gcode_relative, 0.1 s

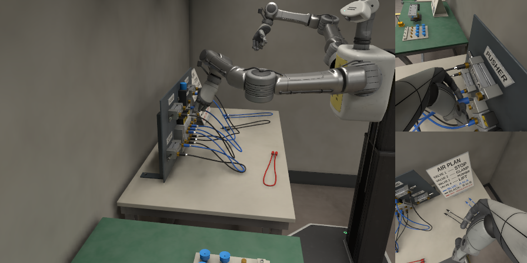R 464 -496 464, -14 74 -66, 60 -47 -65, 11, tips 17 31 122, 18 71 123, 7 47 80, -11 43 71. L 742 91 273, 50 -37 -79, 0 -91 42, 1, tips 18 -39 121, 19 -62 123, 7 -49 67, -11 -47 60. Base. Camera 471 1555 759, 16 -91 -37, -99 -17 0

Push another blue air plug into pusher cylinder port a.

T1 G91 G1 X0.0 Y0.0 Z0.0 A0.0 B0.0 C0.0 S11.6
T2 G91 G1 X2.5 Y1.2 Z-1.2 A0.0 B0.0 C0.0 S0.0
